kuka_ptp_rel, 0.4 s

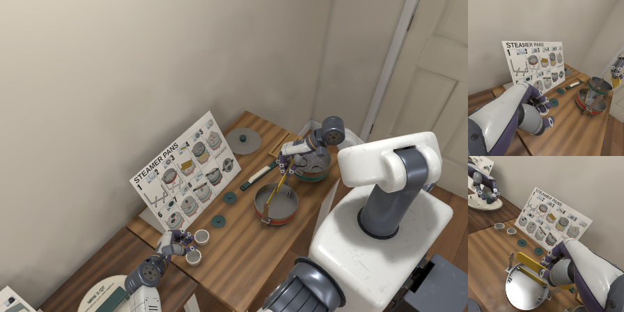R joints 4 36 1 134 58 -85 13, 420 -195 234, -6 29 -96, 90 43 8, 0, tips 16 39 125, 22 53 126, 4 52 125, -13 49 121, -27 49 109. L joints 14 63 -28 108 108 -45 6, 461 202 202, -26 -72 -65, -94 34 0, 16, tips 15 -31 124, 21 -62 125, 4 -62 125, -12 -63 122, -28 -65 110. Torso joints 851. Base. Camera -30 459 1233, 48 -44 -76, -70 -71 -3

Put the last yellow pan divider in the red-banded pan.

R: PTP_REL {A1 -10.61, A2 -4.06, A3 -3.46, A4 -6.35, A5 -7.09, A6 12.68, A7 -9.83}
L: PTP_REL {A1 0.01, A2 -0.01, A3 0.03, A4 -0.08, A5 0.08, A6 -0.06, A7 -0.08}
L: GRIP(16.2)
